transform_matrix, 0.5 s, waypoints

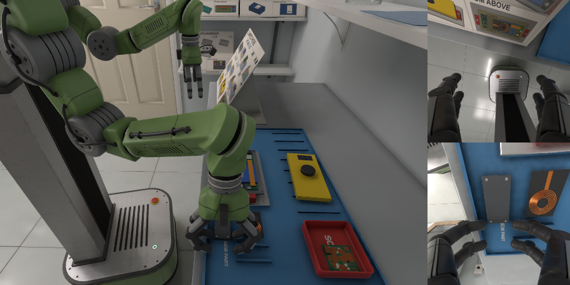R 356 -449 16, -5 -20 -98, 97 -25 0, 39, tips 19 -28 131, 18 28 130, -18 27 131, -18 -27 130. L 372 122 125, 0 0 -100, 0 -100 0, 126, tips 18 74 147, 18 -74 147, -18 -74 147, -18 74 147. Base. Camera 288 -692 465, 16 79 -59, 98 -20 0
right matrix: 0.244 0.969 -0.047 0.356 0.947 -0.248 -0.202 -0.449 -0.207 0.005 -0.978 0.016; gripper: 0.039; thumb: 0.019 -0.028 0.131; index: 0.018 0.028 0.130; middle: -0.018 0.027 0.131; ring: -0.018 -0.027 0.130
left matrix: 1.000 0.000 -0.002 0.372 0.000 -1.000 0.001 0.122 -0.002 -0.001 -1.000 0.125; gripper: 0.126; thumb: 0.018 0.074 0.147; index: 0.018 -0.074 0.147; middle: -0.018 -0.074 0.147; ring: -0.018 0.074 0.147
base: 0.000 0.000 0.000

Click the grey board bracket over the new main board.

right matrix: 0.243 0.969 -0.046 0.356 0.948 -0.247 -0.202 -0.449 -0.207 0.005 -0.978 0.014; gripper: 0.014; thumb: 0.019 -0.021 0.131; index: 0.018 0.017 0.130; middle: -0.018 0.019 0.131; ring: -0.018 -0.016 0.130
left matrix: 1.000 0.000 -0.001 0.372 0.000 -1.000 0.001 0.122 -0.001 -0.001 -1.000 0.125
